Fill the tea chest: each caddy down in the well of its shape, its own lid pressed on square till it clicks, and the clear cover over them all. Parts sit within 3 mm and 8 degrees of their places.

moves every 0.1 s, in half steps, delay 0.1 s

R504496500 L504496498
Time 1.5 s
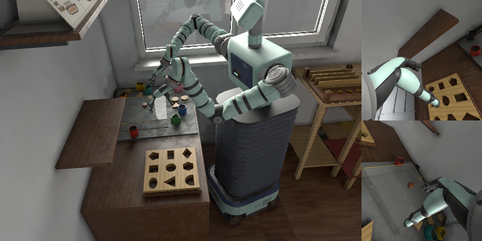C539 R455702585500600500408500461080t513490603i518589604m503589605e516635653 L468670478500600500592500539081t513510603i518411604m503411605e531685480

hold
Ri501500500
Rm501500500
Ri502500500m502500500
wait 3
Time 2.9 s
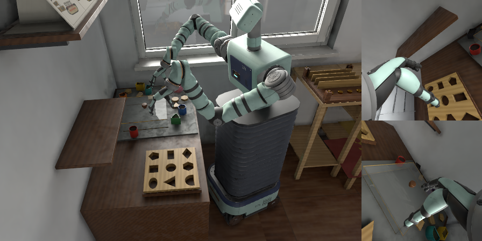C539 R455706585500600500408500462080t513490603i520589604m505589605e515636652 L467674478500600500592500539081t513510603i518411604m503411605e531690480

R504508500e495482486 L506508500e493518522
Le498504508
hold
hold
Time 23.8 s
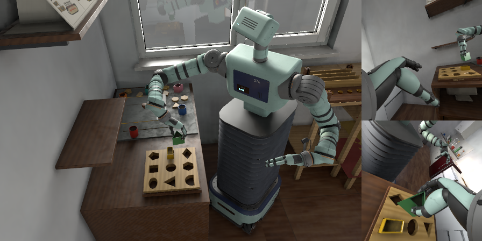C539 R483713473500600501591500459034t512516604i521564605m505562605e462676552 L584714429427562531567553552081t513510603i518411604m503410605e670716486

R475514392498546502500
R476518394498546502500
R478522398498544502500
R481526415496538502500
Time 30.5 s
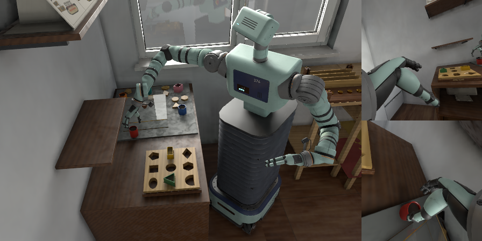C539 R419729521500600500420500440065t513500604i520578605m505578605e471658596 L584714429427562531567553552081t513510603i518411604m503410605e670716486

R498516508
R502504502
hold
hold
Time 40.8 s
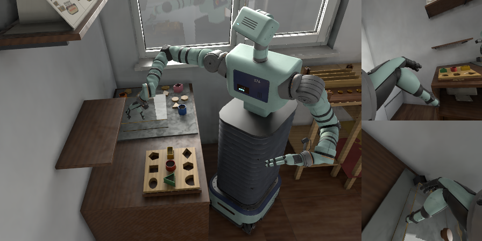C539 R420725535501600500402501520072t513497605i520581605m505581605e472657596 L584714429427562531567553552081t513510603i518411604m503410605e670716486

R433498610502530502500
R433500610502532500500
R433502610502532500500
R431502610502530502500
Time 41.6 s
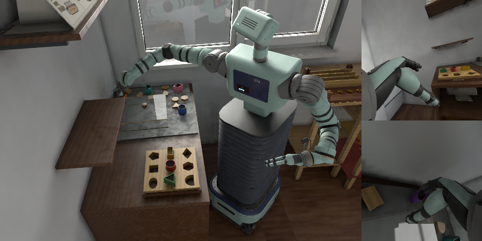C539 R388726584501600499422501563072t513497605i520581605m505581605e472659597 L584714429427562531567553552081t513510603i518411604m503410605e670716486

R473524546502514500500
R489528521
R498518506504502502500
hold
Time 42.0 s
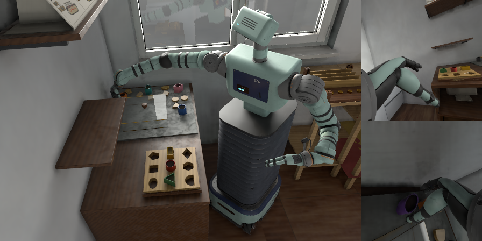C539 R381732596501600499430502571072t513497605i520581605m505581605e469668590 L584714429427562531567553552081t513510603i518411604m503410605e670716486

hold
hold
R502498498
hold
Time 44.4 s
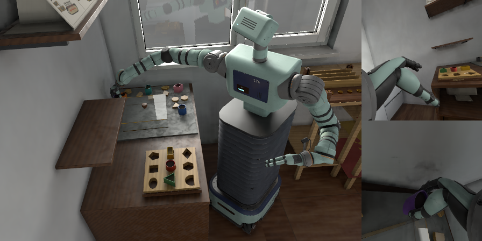C539 R384726587499600500419499558052t513507605i520571605m505572605e472660597 L584714429427562531567553552081t513510603i518411604m503410605e670716486

R551466387500452498500
R554482379498448498500
R556490377498448498500
R556490377498448498500
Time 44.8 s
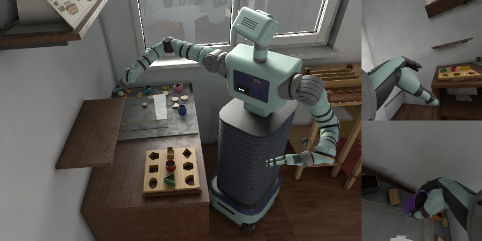C539 R395718563500600500404500527051t513507605i520571605m505572605e474648599 L584714429427562531567553552081t513510603i518411604m503410605e670716486

R554490377498448498500
R554492377498448500500
R554494377498448500500
R554494375498448500500
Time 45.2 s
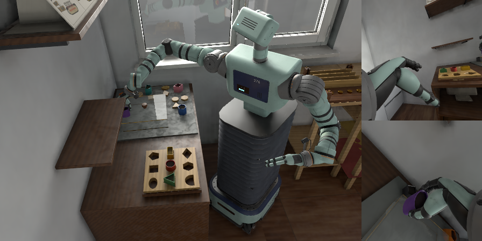C539 R407717537500600501401500488051t513507605i521571605m505572605e472652597 L584714429427562531567553552081t513510603i518411604m503410605e670716486

R554494377498448500500
R554496377498448500500
R556498377498448500500
R556498377498448500500
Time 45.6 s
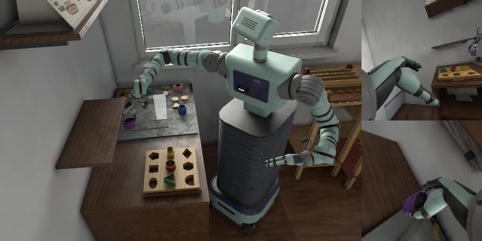C539 R418717510500600500413500451051t513507605i521571605m505573605e468663589 L584714429427562531567553552081t513510603i518411604m503410605e670716486

R554500377498448500500
R554500377500450500500
R556500377500450500500
R554502377498448500500
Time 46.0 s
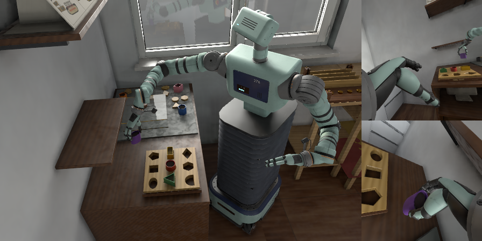C539 R430718483500600501438501422051t513507605i521571605m505573605e464674573 L584714429427562531567553552081t513510603i518411604m503410605e670716486

R554504379498448500500
R554504379498448500500
R554506379498450502500
R551508389498454502500
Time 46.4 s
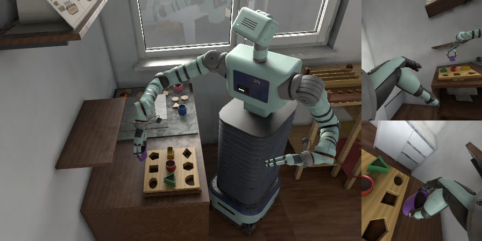C539 R442719456501600501473501404051t513508605i521570605m505573605e463680550 L584714429427562531567553552081t513510603i518411604m503410605e670716486

R544510405498460500500
R532518430498470500500
R518526461498482502500
R509522485498492502500
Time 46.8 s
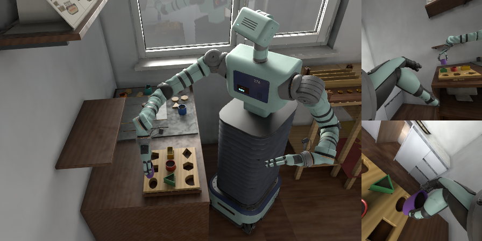C539 R451723435501600501503501400051t513508605i521570605m505573605e468682528 L584714429427562531567553552081t513510603i518411604m503410605e670716486

R504508496
hold
hold
R500504502500502500500
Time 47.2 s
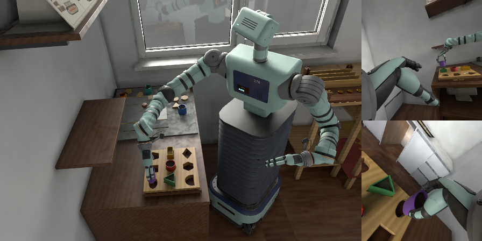C539 R453726433500600500507500400051t513508605i521570605m505573605e470684525 L585714429427562531567553552081t513510603i518411604m503410605e670716486

R500514502502504498500
R502518502
R502520502502502498500
R502522502
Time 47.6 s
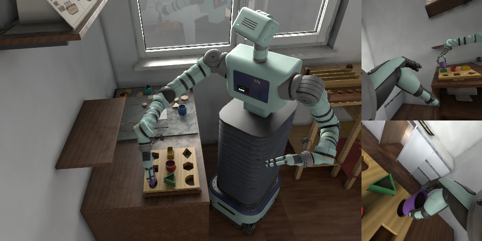C539 R452729433501600501505501400051t513508605i521570605m505573605e471685525 L585714429427562531567553552081t513510603i518411604m503410605e670716486

R502522502
R502518502
R500512502
R500510502
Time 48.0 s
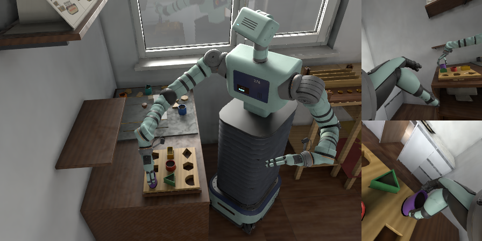C539 R453735433502600502505502400051t513508605i521570605m505573605e472687524 L585714429427562531567553552081t513510603i518411604m503410605e670716486

R502508502
R502504502
hold
hold
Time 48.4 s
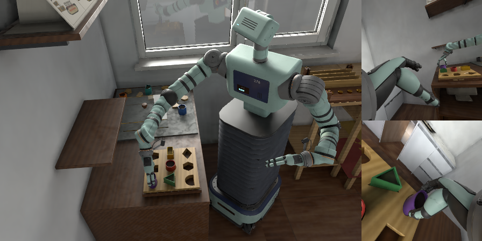C539 R452737433502600502505502400051t513508605i521570605m505573605e473688524 L585714429427562531567553552081t513510603i518411604m503410605e670716486

hold
R502502502
R502508502
R500508502
R500506502
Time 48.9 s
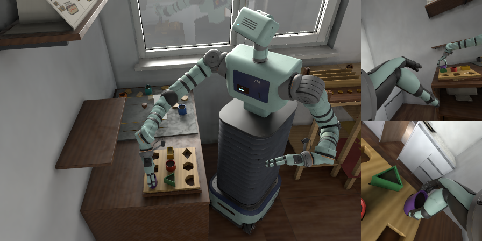C539 R453739433502600502504502400051t513508605i521570605m505573605e473688523 L585714429427562531567553552081t513510603i518411604m503410605e670716486

R502506502
R502504502t500518498i498491499m501489499
Rt500506500i499497500m501496500
Rt500499500i500501500m500501500
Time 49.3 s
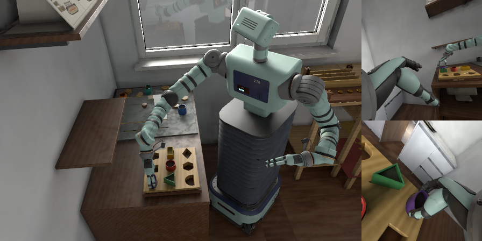C539 R453741433502600502504502400051t513507605i520570605m505573605e474689523 L585714429427562531567553552081t513510603i518411604m503410605e670716486

Rt500499500i500502500m500501500
Rt500499500i500502500m500502500
Rt500499500i500502500m500502500
Rt500495500i500506500m500506500
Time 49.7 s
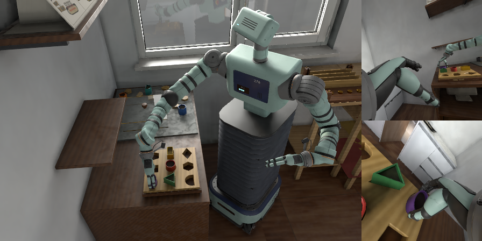C539 R453741433502600502504502400057t513504605i521573605m505575605e474689523 L584714429427562531567553552081t513510603i518411604m503410605e670716486

Rt500493500i500508500m500507500
Rm500504500
Rt500497500
hold
hold
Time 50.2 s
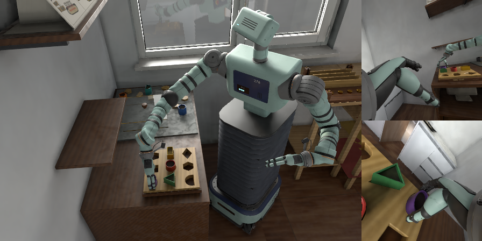C539 R453741433502600502504502400070t513497605i521581605m505581605e474689523 L585714429427562531567553552081t513510603i518411604m503410605e670716486

R500494502
hold
R502490502
R502474502
R500456502498500500500
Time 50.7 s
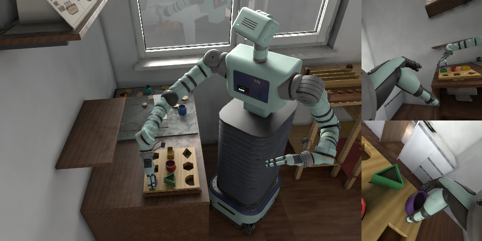C539 R453739433502600502504502400070t513497605i521581605m505581605e474689523 L585714429427562531567553552081t513510603i518411604m503410605e670716486

R502438502
R502428502t500502500i499498500m501497500
R500436502498500500500i499499500m500499500
R502454500t500510501i499495501m500495500
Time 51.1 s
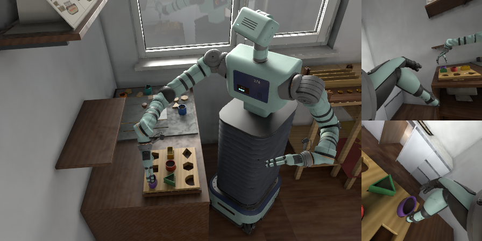C539 R452726433501600501505501400068t513498605i520580605m505579605e471684525 L585714429427562531567553552081t513510603i518411604m503410605e670716486

R502476500t500502500i500498500m500499500
Rt500507500i500496500m500495500
Rt500497499i500501499m500501500
R502496502t500503500i500499500m500498500
Rt500496500i500502500m500502500 B499499500
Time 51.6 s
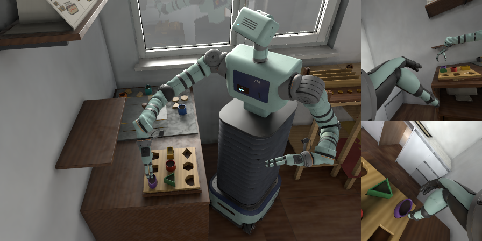C539 R452722433502600500504500400058t513505605i520576606m505576605e469682526 L584714429427562531567553552081t513510603i518411604m503410605e670716486

B493493501
B483483501
B473474500
B468469500
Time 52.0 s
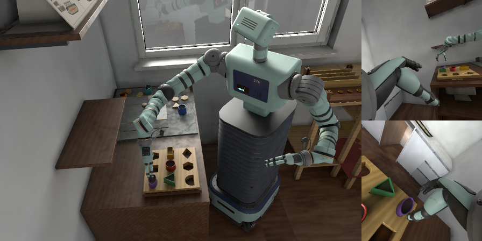C539 R453723436502600501505501400063t513501605i520578606m505577605e469682531 L585715432427561531567553553081t513510603i518411604m503410605e670716491

B468469500
B474475500
B485486501
hold
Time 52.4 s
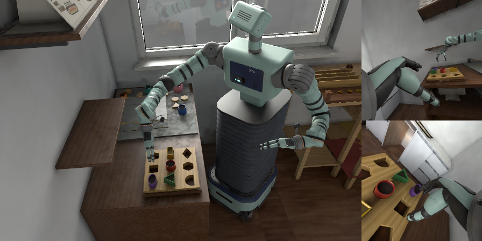C539 R452721458502600500505499400064t513501605i520578606m505577605e469682549 L584713454427562530567553552081t513510603i518411604m503410605e670716509

hold
hold
hold
hold
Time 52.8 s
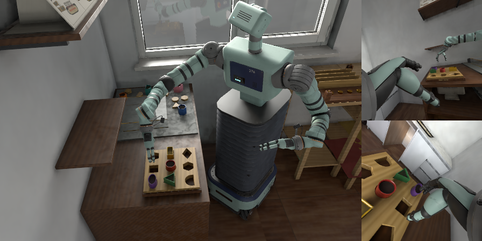C539 R452723456502600501505501400064t513501605i520578606m505577605e469682550 L584715453427561531567553553081t513510603i518411604m503410605e670716511

hold
hold
hold
hold
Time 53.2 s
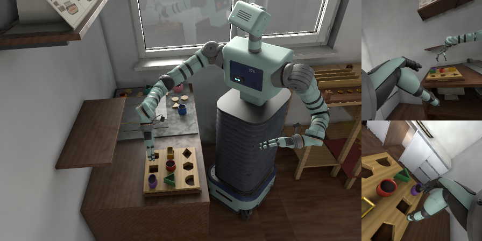C539 R452722458502600500505500400064t513501605i520578606m505577605e469682550 L584714454427562530567553552081t513510603i518411604m503410605e670716511

hold
R493492524500506500500
R483490545500514500500
R474490567500522500500
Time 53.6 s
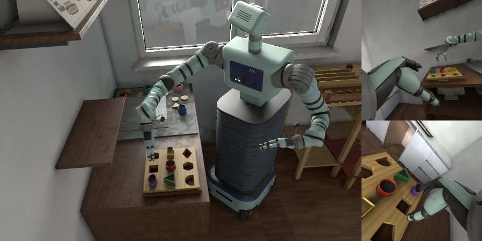C539 R452722459502600501503501400064t513501605i520578606m505577605e468682552 L584714454427562530567553552081t513510603i518411604m503410605e670716511

R467490586500528500500
R457490606500534500500
R453492617500540500500
R452494621500542500500
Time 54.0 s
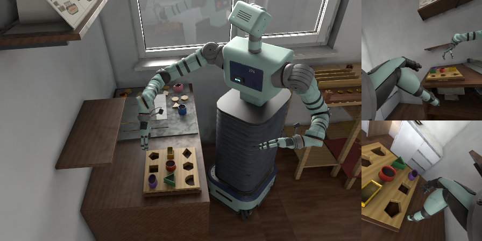C539 R444720477501600500482500402064t513501605i520578606m505577605e463682571 L584714454427562530567553552081t513510603i518411604m503410605e670716511

R452496623500540500500
R450498623500540498500
R450498621502542498500
R450498621502542500500
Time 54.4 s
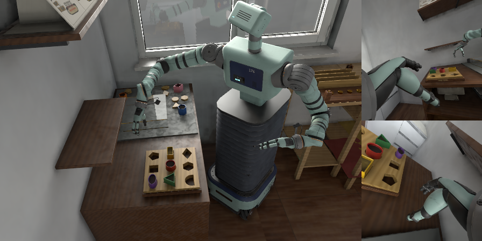C539 R433720504501600499452499412064t513501605i520578606m505577605e463676596 L584714454427562530567553552081t513510603i518411604m503410605e670716511

R452500621502540500500
R452500621502540500500
R453500619502540500500
R453502619502542500500
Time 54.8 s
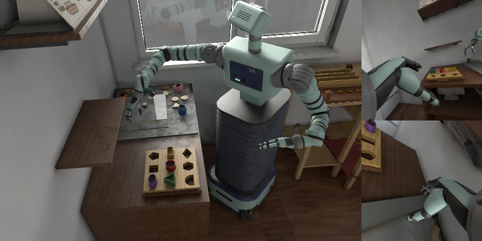C539 R421720531501600499427500432064t513501605i520578606m505577605e468666614 L584714454427562530567553552081t513510603i518411604m503410605e670716511

R453504619502542500500
R453504619502540500500
R453504619502540502500
R453504619502542502500
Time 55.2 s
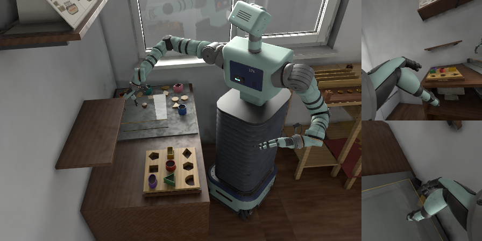C539 R410722557501600499409500458064t513501605i520578606m505577605e473653624 L584714454427562530567553552081t513510603i518411604m503410605e670716511

R453506619502542500500
R453508619502540500500
R452510621502540500500
R452510621502540500500
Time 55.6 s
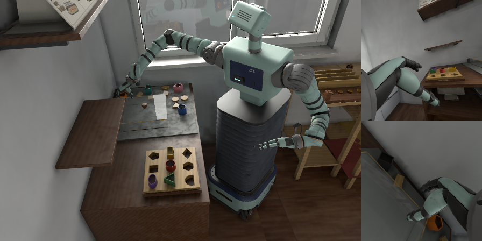C539 R398724583500600499401500488064t513501605i520578606m505577605e475647626 L584714454427562530567553552081t513510603i518411604m503410605e670716511

R455512615502540502500
R462516602502536502500
R469520584502530500500
R481526553502518500500
